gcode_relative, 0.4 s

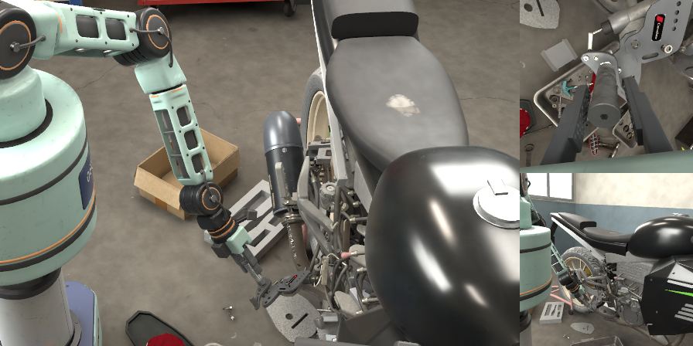R 505 47 352, 50 -27 -82, 54 -64 54, 34. Camera 298 -1186 1771, 12 74 -66, 99 -13 4

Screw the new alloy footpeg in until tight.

G91 G1 X0.6 Y-0.3 Z-0.1 A-18.3 B19.5 C36.3 S34.0
